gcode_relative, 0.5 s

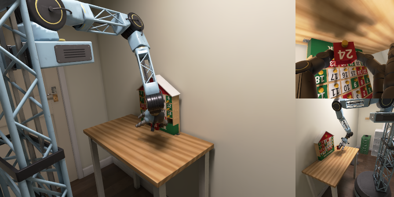R 593 -97 114, 56 40 -72, -41 89 18, 46, tips 0 -36 176, 30 108 170, 0 33 178, -30 106 171. Camera -294 -697 562, 78 57 -25, 57 -82 -7

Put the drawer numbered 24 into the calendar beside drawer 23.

G91 G1 X52.5 Y-23.4 Z-8.5 A1.0 B-4.9 C-18.8 S31.2
M100 (index) 0.0 -9.9 5.1
M100 (ring) 0.0 -8.7 3.5
